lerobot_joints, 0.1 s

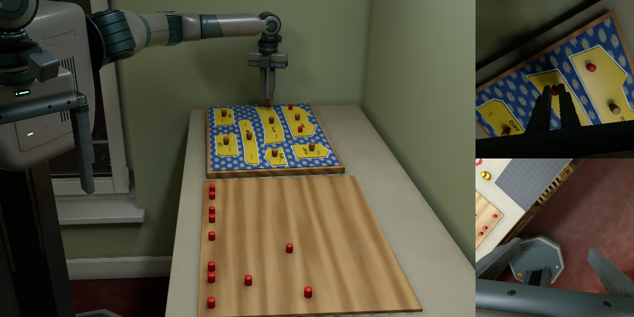R joints 109 60 -80 127 -66 105 -87, 433 -302 331, 0 0 -100, -38 -93 0, 128. L joints 112 115 -108 71 81 -89 61, 158 892 66, 0 0 -100, 97 23 0, 14. Torso joints 648. Base. Camera 982 -707 677, -46 78 -42, 86 50 -2
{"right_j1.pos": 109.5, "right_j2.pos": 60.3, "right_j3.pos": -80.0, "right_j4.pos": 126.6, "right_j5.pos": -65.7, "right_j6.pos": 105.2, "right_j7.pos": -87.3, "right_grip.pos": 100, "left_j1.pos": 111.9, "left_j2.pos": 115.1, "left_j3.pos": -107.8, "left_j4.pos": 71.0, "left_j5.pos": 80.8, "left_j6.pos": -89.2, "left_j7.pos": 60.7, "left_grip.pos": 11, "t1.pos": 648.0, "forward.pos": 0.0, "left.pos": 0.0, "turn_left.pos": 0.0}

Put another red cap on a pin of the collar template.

{"right_j1.pos": 109.5, "right_j2.pos": 60.3, "right_j3.pos": -80.0, "right_j4.pos": 126.6, "right_j5.pos": -65.7, "right_j6.pos": 105.2, "right_j7.pos": -87.3, "right_grip.pos": 100, "left_j1.pos": 112.2, "left_j2.pos": 115.2, "left_j3.pos": -109.1, "left_j4.pos": 70.8, "left_j5.pos": 80.9, "left_j6.pos": -88.3, "left_j7.pos": 60.6, "left_grip.pos": 0, "t1.pos": 648.0, "forward.pos": -0.1, "left.pos": -0.1, "turn_left.pos": 0.0}
